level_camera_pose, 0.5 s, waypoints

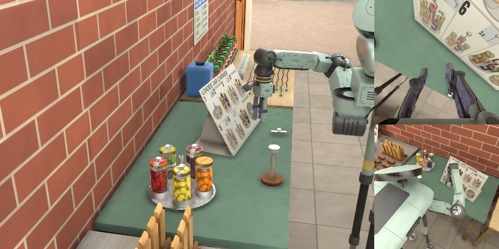R 297 719 1714, -3 100 -8, -27 7 96, 40. Base. Camera 848, 0 40 92, 100 1 0
R574680678497600492473507596040 B500500500

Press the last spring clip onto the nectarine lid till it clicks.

R599690700500600499507501600040
